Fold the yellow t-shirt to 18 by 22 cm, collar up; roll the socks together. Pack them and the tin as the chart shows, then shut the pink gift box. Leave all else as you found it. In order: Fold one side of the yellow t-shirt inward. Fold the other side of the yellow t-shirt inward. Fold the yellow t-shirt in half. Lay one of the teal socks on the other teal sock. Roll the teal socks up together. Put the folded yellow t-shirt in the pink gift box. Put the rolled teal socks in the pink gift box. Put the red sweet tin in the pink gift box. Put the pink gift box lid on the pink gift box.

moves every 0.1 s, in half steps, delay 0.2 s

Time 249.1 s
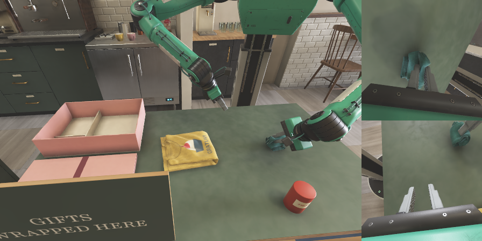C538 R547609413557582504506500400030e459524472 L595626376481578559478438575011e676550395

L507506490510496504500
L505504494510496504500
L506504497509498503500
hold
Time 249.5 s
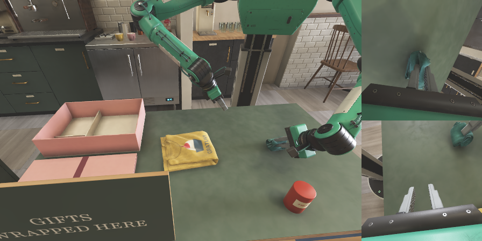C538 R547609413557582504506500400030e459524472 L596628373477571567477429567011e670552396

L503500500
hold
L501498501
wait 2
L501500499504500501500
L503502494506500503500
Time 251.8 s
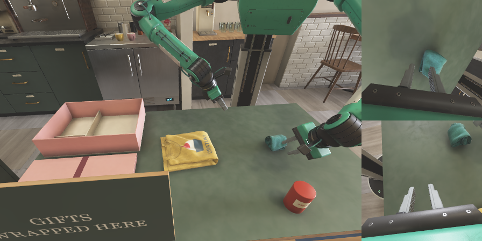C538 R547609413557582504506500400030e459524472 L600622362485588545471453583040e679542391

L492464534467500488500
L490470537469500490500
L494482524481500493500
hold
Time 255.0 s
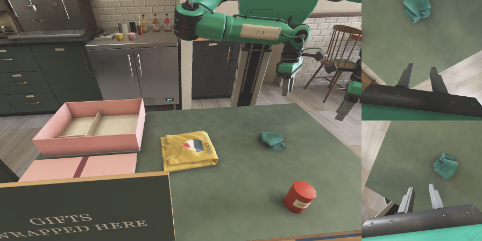C538 R610588404517598489426505433033e506524421 L634589366500600500566500575038e719513394

R565490493499526504500e577500477 L540488499500532500500
R565490493499526504503e580498479 L538488500500530500500
R563490491500524503500e575500485 L537490499500530500500
R559492493500524503500 L535492498500528500500
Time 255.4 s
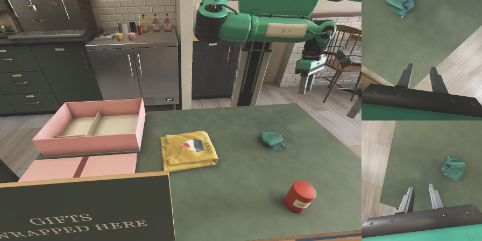C538 R625586402511598486414503450033e524525415 L644587365500600500583500556038e726510398

R556494493500522503500 L532492498500526500500
R555494494501520501500 L531494499499526499500
R549494494500520503500 L530494501499524499500
R545496496500518503500 L527494501500520500497
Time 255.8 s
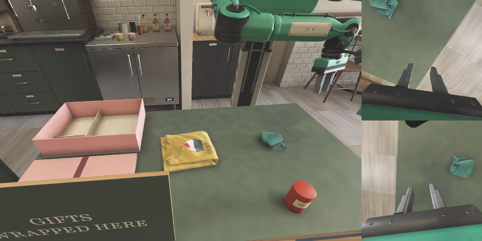C538 R639585400506599486406501466036e541526412 L652585364500600500593500537038e732508402

R540496496500516503500 L525496499500518500500
R537496496499514501500 L521496498500518500500
R531498496500512500500 L517496500500514500500e504492504
R524498498500510500500 L513498501500512500500
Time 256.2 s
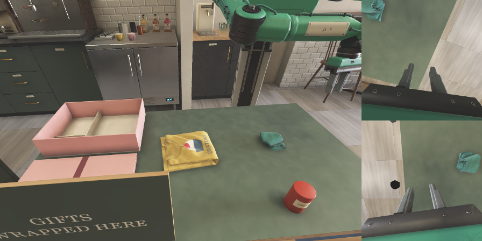C538 R650584398502599486402499481036e556526412 L658585363500600500598500520035e737507406

R516496501500506500500 L507498501500508500500
L503498503
R500498503
hold
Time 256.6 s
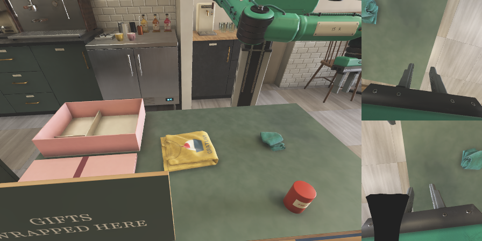C538 R654584397501599486401499486036e561527413 L661585363500600500599500514035e738506407

R499498501
hold
hold
R497498503 L496496504
R496498502
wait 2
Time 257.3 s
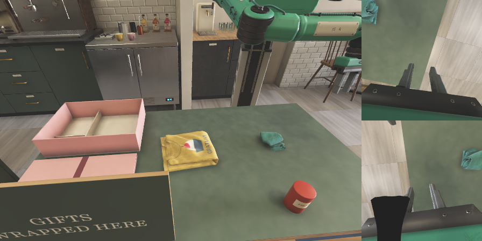C538 R654584397501599486401499485036e561527413 L661584363500600500599500514035e738506407

hold
B500498500
B502493500
B504485500
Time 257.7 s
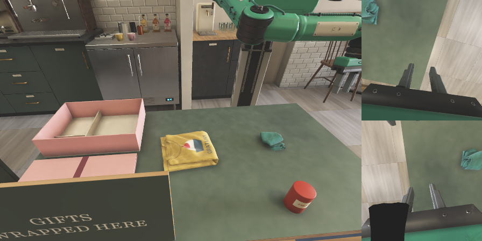C538 R653584397501599486401499485036e560527413 L660584363500600500599500514035e738506407

B506477500
B508469500
B510463500
B512457500
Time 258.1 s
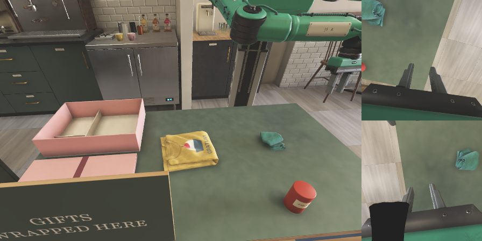C538 R646584397501599486401499485036e554527413 L652584363500600500599500514035e732506407

B514452500
B515446500
B516441500
B517439500
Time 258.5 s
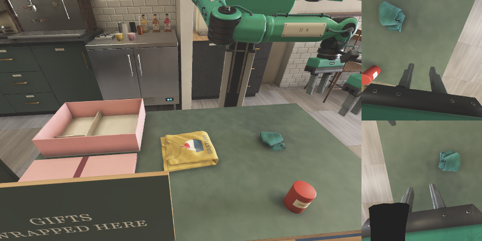C538 R625584396501599486401499485036e534527412 L632584362500600500599500514035e712506406

B517436500
B518433500
B518433500
B518433500
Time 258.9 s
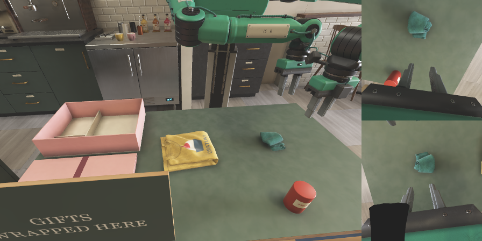C538 R596584395501599486401499485036e506527410 L603584361500600500599500514035e684506405

B518433500
B518435501
B517437500
B516441500
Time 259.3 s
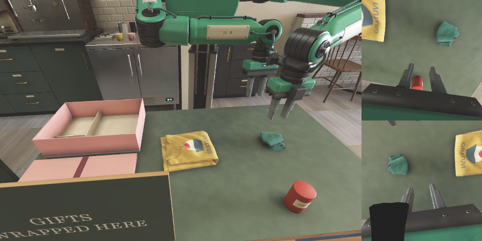C538 R561584393501599486401499485036e468527409 L568584359500600500599500514035e646506404

B515446500
B513451500
B512456500
L500498503 B510462500
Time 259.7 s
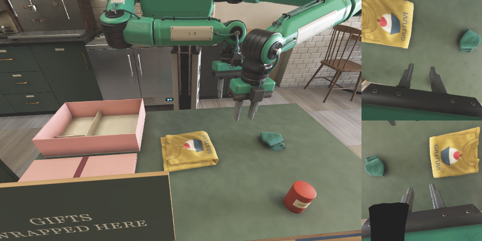C538 R536584392501599486401499485036e443527408 L543584358500600500599500514035e621506403

B509468500
B507476500
B505483500
B502491500
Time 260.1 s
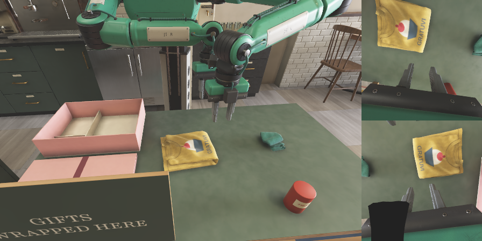C538 R521584392501599486401499485036e428527407 L528584357500600500599500514035e606506402

hold
hold
hold
hold
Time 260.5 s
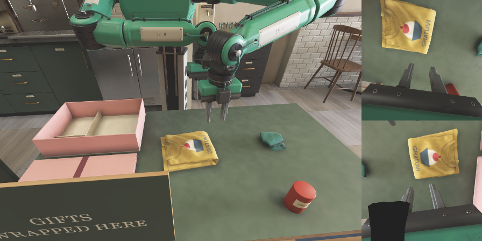C538 R519584392501599486401499485036e426527407 L526584357500600500599500514035e604506402

hold
R497500503 L497500503
R500510503e503514500 L500510503e499514499
R500526503e503530500 L500526503e499530499
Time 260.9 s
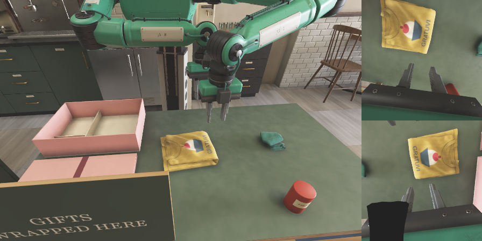C538 R519585392501599486401499485036e426527407 L526585357500600500599500514035e604506402

R500540503e501542501 L500540503e499542499
R499548501e503546503 L499548501e497546497
R497546503e501544501 L499546501e497546497
R497542503e501542501 L497540503e499544499
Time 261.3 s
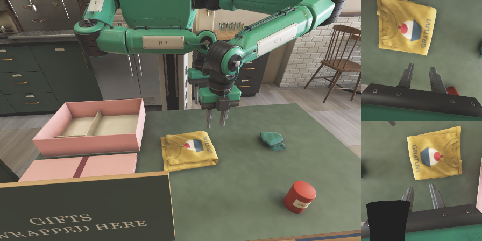C538 R519592392501599486401499485036e426532407 L526592357500600500599500514035e604511402

R499538504e501540501 L497536503e499540499
R500534503e503538500 L499534501e499536499
R499536501e503540500 L499536501e499540499
R499536501e501540501 L500536503e499542499
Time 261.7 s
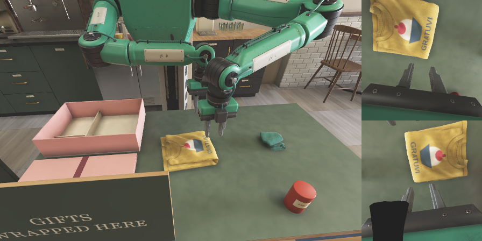C538 R519602392501599486401499485036e426542407 L526602357500600500599500514035e603521402

R497534503e501538501 L500534503e499538499
R497530503e501534499 L499528501e499534499
R499522501e501530499 L497520503e500532500
Re501516499
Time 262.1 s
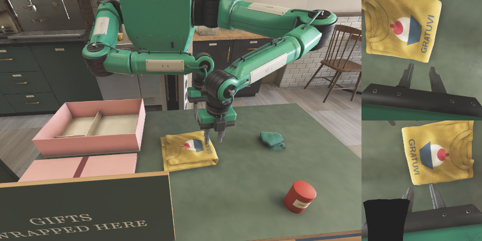C538 R519611392501599486401499485036e426552407 L526611357500600500599500514035e604531402

R500498503 L499500501
hold
hold
hold
